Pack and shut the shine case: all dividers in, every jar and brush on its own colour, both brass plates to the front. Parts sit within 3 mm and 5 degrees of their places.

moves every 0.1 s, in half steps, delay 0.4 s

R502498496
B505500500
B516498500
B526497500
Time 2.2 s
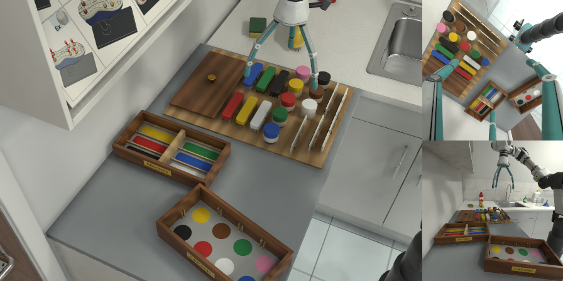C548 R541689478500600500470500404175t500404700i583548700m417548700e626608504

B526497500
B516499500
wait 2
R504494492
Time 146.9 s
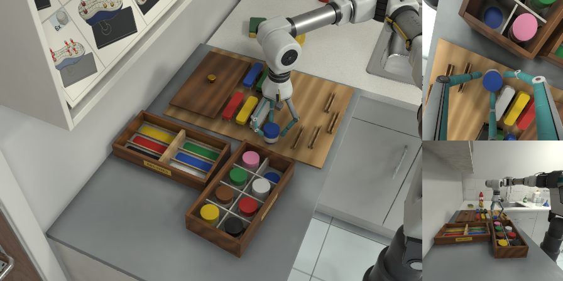C548 R541756489500600500416500554059t500464699i531518699m469518699e618675532

Rt500505500i496497500m503498500
Rt500501500i496497500m503497500
Rt500503499i496498499m503498499
Rt500511497i487492496m512493497
Rt500519494i478487492m521488493
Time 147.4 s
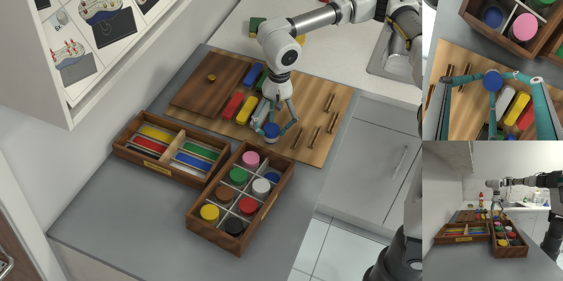C548 R541756489500600500416500554048t500471699i526515699m474516699e618675532

Rt500520494i476485491m524486492
Rm524486492
hold
hold
R501484497
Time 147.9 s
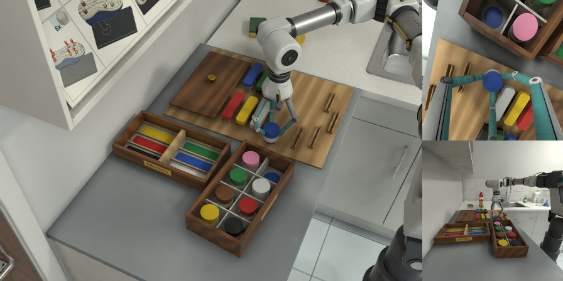C548 R541756489500600500416500554043t500473699i524515699m476514699e618675532

R501468497
R501450497
R502440492500498500500e503480501
R500430476500488500500
R500426454500474500500
R497434422500454500500
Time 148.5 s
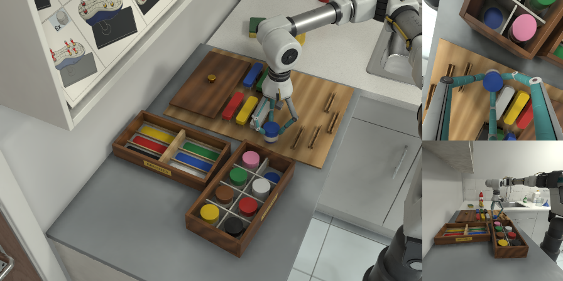C548 R541755489500600500416500554042t500474698i524515699m476515699e618675532

R495448394500438500500
R494468375502428499500
R494484368502424499500
R496496374502428499500e405500476
R496500389500436500500e415496471
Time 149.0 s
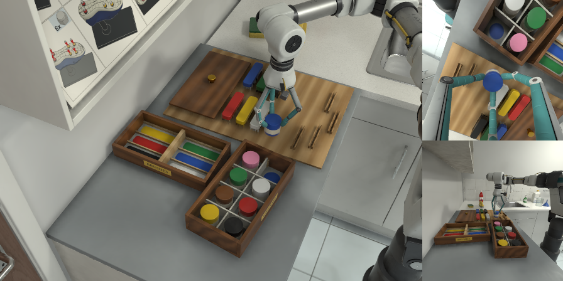C548 R540742483500600500410500543042t500474698i524515699m476515699e614671532

R499502413499450498500
R500502440499464498500
R502500464
R502498482498490501500
hold
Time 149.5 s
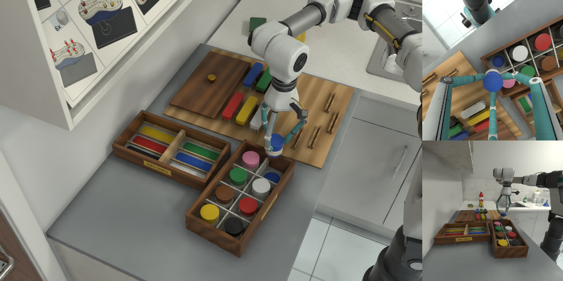C548 R539738459500600501400500494042t500474698i524515699m476515699e594670527

R502498496
hold
hold
R502514496
R504530495i477484491m524485491
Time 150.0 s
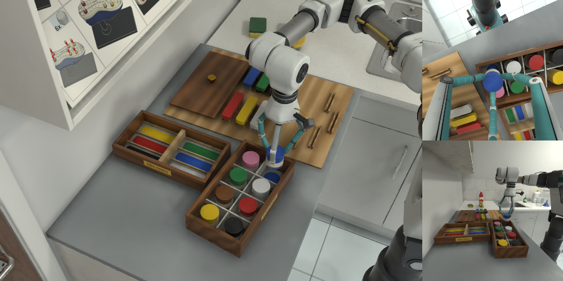C548 R539739451500600500402500478042t500474698i524515699m476515699e587670524

R504550495
R502560496
R502566496
R501562497
R501550497
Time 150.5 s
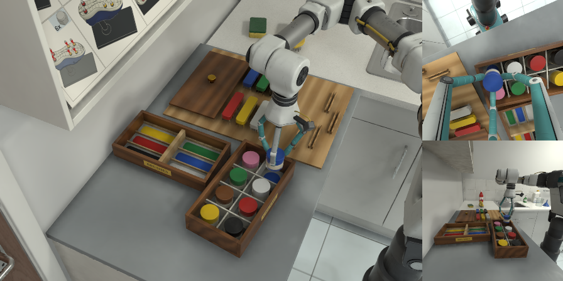C548 R539742451500600500402500478042t500474698i524514699m476515699e587671524

R501536497t500513497i482488494m518489494
R502520496t500505499i494496498m506496498
Rt500499500i501500500m499500500
Rt500499500i501501500m499501500
Rt500499500i501501500m499501500
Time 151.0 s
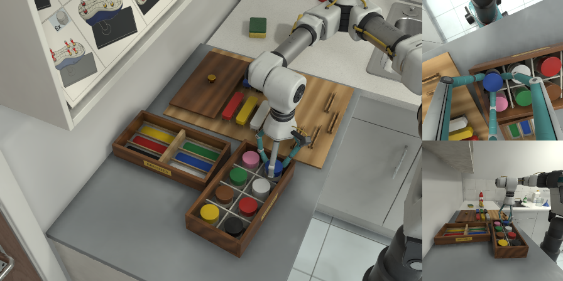C548 R539754451500600500402500478042t500473698i524514699m476515699e587677524

Rt500498500i502501500m498501500
hold
hold
Rt500499500
Rt500498500m499500500
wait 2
Rt500499501
hold
Rt500499501
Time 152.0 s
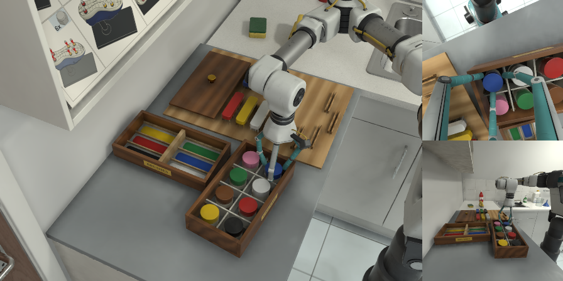C548 R539756451500600500402500478051t500468699i528516699m472517699e588678524

R501492497t500498500
R501484497t500498500
R501470497
R502458499
R497448499500508500500t500506500i496497500m504497500
R487444502500524500500t500511500i491495500m509495500
R475452505500544500500t500512500i490494500m509494500e497478499
R461470510500562500500t500503499i496498499m503498499e493482497
R451488514500574500500t500509497i489494497m511494497
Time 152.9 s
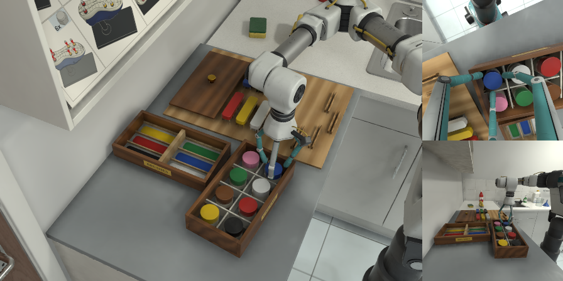C548 R539753451500600500402500478053t500466699i528516699m472517699e588677524

R447496515500582500500t500502501i499499501m502499501
R447500515500584500500t500506499i494496499m506497499
R446502513500586500500t500497502i504502502m496502502
R447502515500586500500
R445502516501586502500t500497501
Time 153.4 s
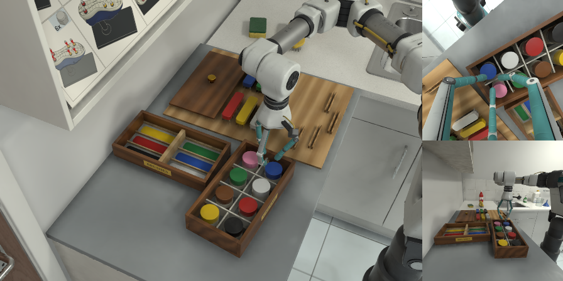C548 R533745453500600500400500509028t500479698i517510698m482510698e586673523

R445502516501586502500
R447502515501586502500e480496489
R447502515500586500500e480496489
R447502515500584500500e479502488
R444500514501584502500e479504488
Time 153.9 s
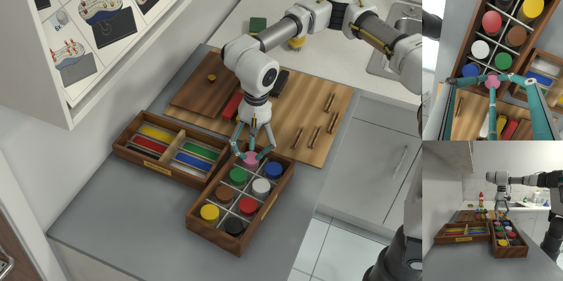C548 R522746456500600499424501564027t500480700i517509700m483510699e581674521

R445500516501586502500e478506486
R445500516501586502500e478504486
R445502516501586502500e478502486
R447502515501584502500
R447504515501586502500
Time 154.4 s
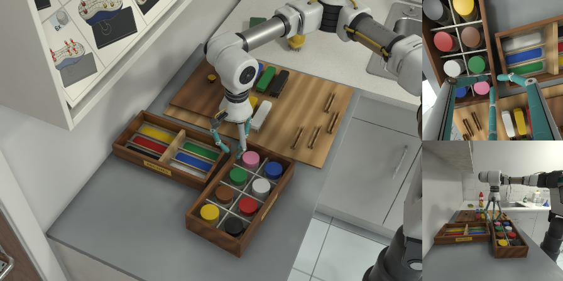C548 R510746460501600500474501597027t500480699i517510700m483510699e576674519

R447504515501586502500
R444504514501586502500
R445506516501586502500
R445506516501584502500
R447506515501584502500
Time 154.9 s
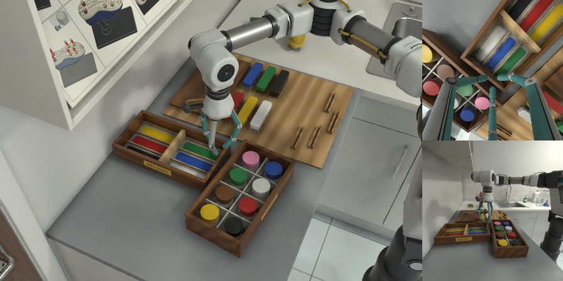C548 R499747464500600500535500594027t500480699i517510700m483510699e571674515

R447506515501586502500
R447506515500586500500
R447506515500586500500
R447504515501586502500
R447504515501586502500
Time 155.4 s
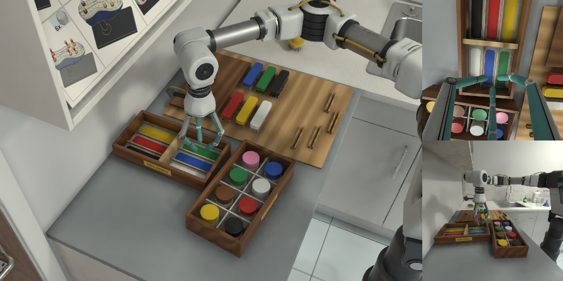C548 R487749468500600500582500557027t500480699i517510700m483510699e565675510

R449504514501582502500
R451504514501576502500
R459504511501564502500
R468502507501550502500
R481500504501532502500
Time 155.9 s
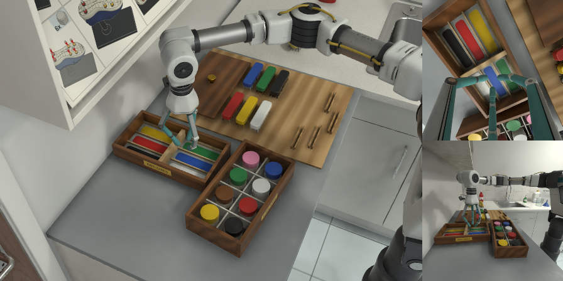C548 R476751471500600500600500499027t500480699i517510700m483510699e558677504

hold
hold
R501496497500502500500
hold
hold
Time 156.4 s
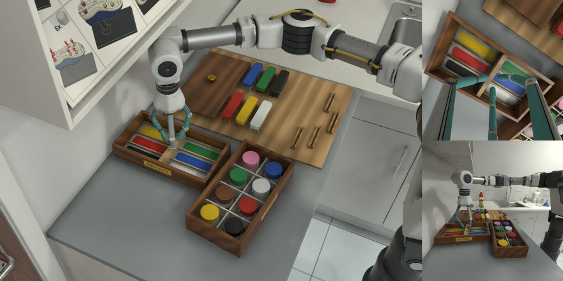C548 R468752474500600500590500457027t500480699i517510700m483510699e553677499

R503516498
R503532498
R503544498
R502540499
R502528499
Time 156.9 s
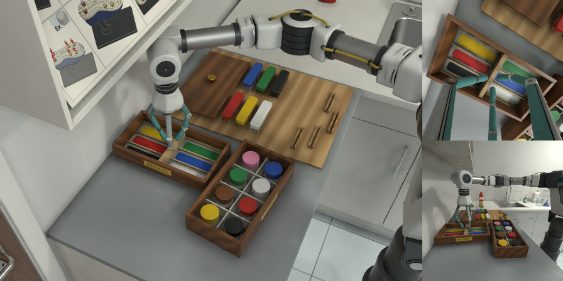C548 R467752474500600500589500454027t500480699i517510700m483510699e553677498

hold
hold
R502498496t500503500i497499500m502499500
R502498496t500505500i495498500m504498500
Ri495497500
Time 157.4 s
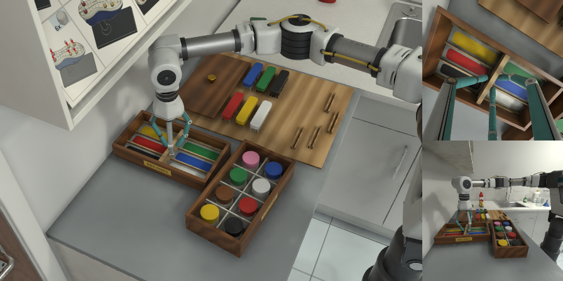C548 R467759474500600500589500454027t500480699i517510700m483510699e553681498

Rt500505500i495497500m504498500
Rt500504500m504497500
Rt500501500i498498499m501499500
Rt500510496i487491494m512492495
Rt500519492i476484488m523486489
